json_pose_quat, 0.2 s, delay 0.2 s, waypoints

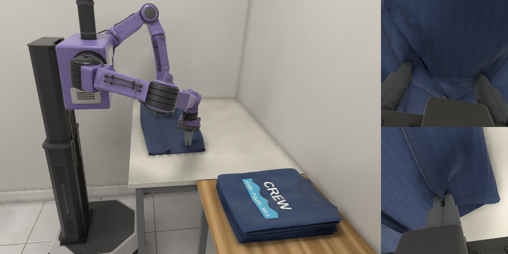R 462 -123 32, 0 0 -100, 93 -36 0, 4. L 383 246 17, 0 0 -100, 100 -3 0, 94. Base. Camera 244 -1195 638, 18 88 -44, 98 -18 6
{"right": {"position": [0.462, -0.123, 0.032], "rotation": [0.001, -0.823, -0.567, 0.000], "gripper": 0.004}, "left": {"position": [0.383, 0.246, 0.017], "rotation": [0.001, -0.716, -0.698, -0.002], "gripper": 0.094}, "base": [0.000, 0.000, 0.000]}

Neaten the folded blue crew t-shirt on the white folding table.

{"right": {"position": [0.485, -0.145, 0.059], "rotation": [0.001, -0.739, -0.674, -0.001], "gripper": 0.001}, "left": {"position": [0.383, 0.246, 0.016], "rotation": [0.000, -0.720, -0.694, 0.000]}}
